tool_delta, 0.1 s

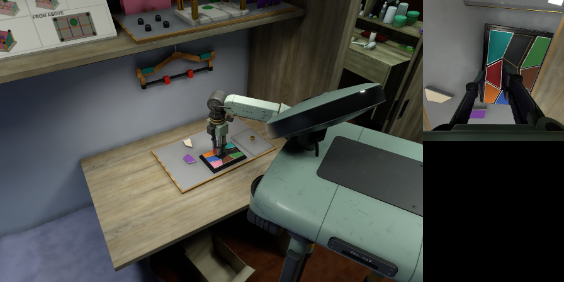R 10 895 1041, 0 100 0, 63 0 -78, 34. Base. Camera 943, -1 63 77, 100 2 0

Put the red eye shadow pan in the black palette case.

R500500500500500500514 B500500500
